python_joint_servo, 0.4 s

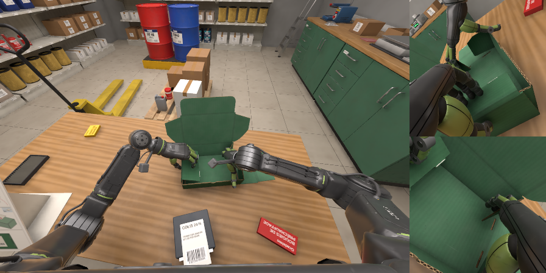R joints 46 40 -70 121 30 -86 66, 406 -110 852, -14 -2 -99, 98 11 -14, 96, tips 15 -35 107, 21 127 109, 5 129 110, -14 127 107, -30 122 87. L joints 25 24 -25 102 73 -83 -50, 419 72 874, 0 -20 -98, -8 98 -20, 43, tips 15 -17 125, 21 -74 126, 4 -77 125, -13 -71 122, -27 -73 110. Torso joints 447. Base. Head -1 48. Camera 101 -1 1414, 67 -1 -74, -2 -100 0
right.servo_j([0.803, 0.690, -1.218, 2.116, 0.520, -1.504, 1.148])
right.gripper.move(0.096)
right.move_thumb(0.015, -0.035, 0.107)
right.move_index(0.021, 0.127, 0.109)
right.move_middle(0.005, 0.129, 0.110)
right.move_ring(-0.014, 0.127, 0.107)
right.move_little(-0.030, 0.122, 0.087)
left.servo_j([0.429, 0.423, -0.433, 1.782, 1.267, -1.443, -0.865])
left.gripper.move(0.043)
left.move_thumb(0.015, -0.017, 0.125)
left.move_index(0.021, -0.074, 0.126)
left.move_middle(0.004, -0.077, 0.125)
left.move_ring(-0.013, -0.071, 0.122)
left.move_little(-0.027, -0.073, 0.110)
torso.move(0.447)
base.move(0.000, 0.000, 0.000)
head.move(-0.017, 0.837)

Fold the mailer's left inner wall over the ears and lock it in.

right.servo_j([0.804, 0.693, -1.219, 2.117, 0.515, -1.496, 1.141])
right.move_thumb(0.015, -0.018, 0.118)
right.move_index(0.021, 0.118, 0.115)
right.move_middle(0.004, 0.123, 0.112)
right.move_ring(-0.012, 0.124, 0.111)
right.move_little(-0.029, 0.120, 0.090)
left.servo_j([0.429, 0.423, -0.434, 1.779, 1.266, -1.443, -0.867])
left.gripper.move(0.042)
left.move_thumb(0.015, -0.018, 0.124)
left.move_index(0.021, -0.073, 0.126)
left.move_ring(-0.013, -0.070, 0.121)
